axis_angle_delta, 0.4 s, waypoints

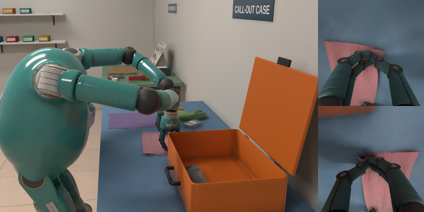R 473 -48 819, -5 0 -100, -100 5 5, 0, tips 0 -11 146, 12 2 147, -12 7 146. L 487 175 818, -5 0 -100, 100 -4 -5, 0, tips 0 6 146, 12 -9 147, -12 -2 146. Base. Camera 238 -1470 1419, 13 95 -27, 99 -14 -1

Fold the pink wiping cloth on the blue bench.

right position: 0.0 -0.1 -0.4; rotation: -0.93 -0.24 -0.28 0.1; thumb: 0.0 2.3 -1.2; index: 0.0 -1.4 -0.9; middle: 0.0 -1.7 -0.8
left position: -0.1 0.1 -0.4; rotation: 0.05 0.97 -0.22 0.1; thumb: 0.0 -2.1 -1.2; index: 0.0 1.9 -0.8; middle: 0.0 1.5 -0.8
base: 0.0 0.0 0.0
